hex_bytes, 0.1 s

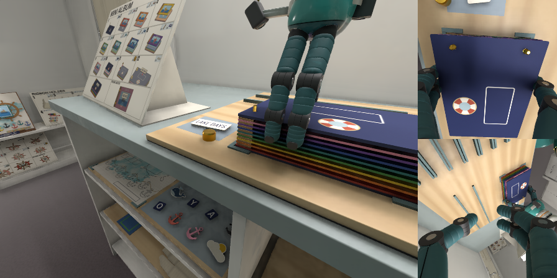R 449 -119 240, -59 80 8, -68 -44 -59, 27, tips 0 -23 145, 12 22 146, -12 21 146. L 119 66 220, 1 100 0, 61 -1 80, 124, tips 0 72 146, 12 -69 147, -12 -69 147. Base. Head 13 25. Camera 898, 0 42 91, 100 0 0

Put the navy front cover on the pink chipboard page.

800800800800800800C9880080080080080080080080080080080080080080080000F8008287FF8007F07F28007EF7F3800800800800800
